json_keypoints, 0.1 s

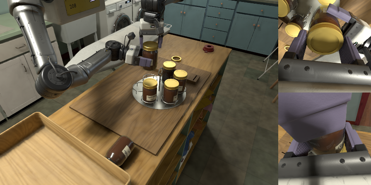R 438 29 231, 90 42 -15, 42 -91 -1, 72. L 439 32 301, -1 -2 -100, -79 -61 2, 70. Base. Camera 837 -653 658, -43 65 -62, 83 56 0
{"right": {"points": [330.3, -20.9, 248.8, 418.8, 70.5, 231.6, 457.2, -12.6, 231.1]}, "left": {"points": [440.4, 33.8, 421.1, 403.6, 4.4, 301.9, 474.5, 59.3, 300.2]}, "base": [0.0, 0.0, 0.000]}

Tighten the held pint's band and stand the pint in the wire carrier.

{"right": {"points": [331.0, -21.3, 250.8, 421.5, 64.8, 232.1, 455.2, -6.5, 232.8]}, "left": {"points": [441.1, 32.7, 421.1, 403.1, 26.3, 301.1, 478.8, 38.6, 301.0]}}
